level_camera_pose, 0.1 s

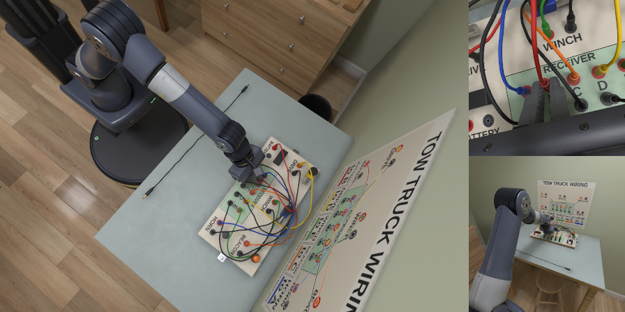R 130 770 170, 46 82 -34, -60 0 -80, 10. Base. Camera 831, 7 95 31, 100 -7 0
R532693292546582466440500420010 B500500500

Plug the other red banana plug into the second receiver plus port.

R532694293545583467440501420000
